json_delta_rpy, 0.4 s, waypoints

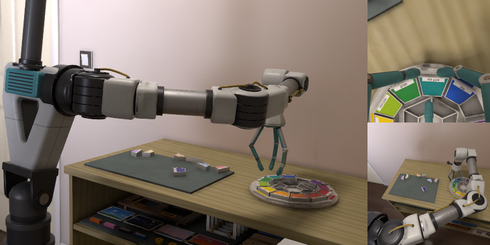R 635 -433 52, 0 0 -100, 58 -82 0, 48, tips 0 -22 199, 19 11 200, -41 24 199. Base. Camera -776 -1072 494, 80 56 -19, 58 -81 4

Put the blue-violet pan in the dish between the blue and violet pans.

{"arm": {"position": {"x": -69.3, "y": 112.7, "z": 15.9}, "rotation": {"roll": 0.0, "pitch": 0.2, "yaw": 26.5}, "thumb": {"thumb_x": 0.0, "thumb_y": -0.8, "thumb_z": 0.5}, "index": {"index_x": 0.3, "index_y": 0.1, "index_z": 0.1}, "middle": {"middle_x": 0.4, "middle_y": -0.1, "middle_z": 0.0}}, "base": {"forward": 0.0, "left": 0.1, "turn_left": 0.0}}
